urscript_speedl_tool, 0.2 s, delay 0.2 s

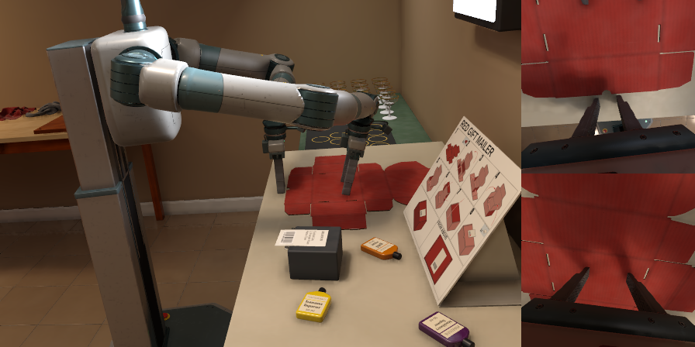R 201 614 1441, -25 97 3, -12 0 -99, 88. L 0 619 1488, 0 100 0, -4 0 -100, 40. Base. Camera 632, -4 36 93, 99 11 0

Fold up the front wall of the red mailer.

speedl(in_tool([0.000, 0.000, 0.000, 0.00, 0.00, 0.00]), a=5) # right
rq_move(80) # right
speedl(in_tool([0.011, -0.001, -0.007, -0.10, 0.01, 0.00]), a=5) # left
rq_move(175) # left
set_base([0.000, 0.000, 0.00])
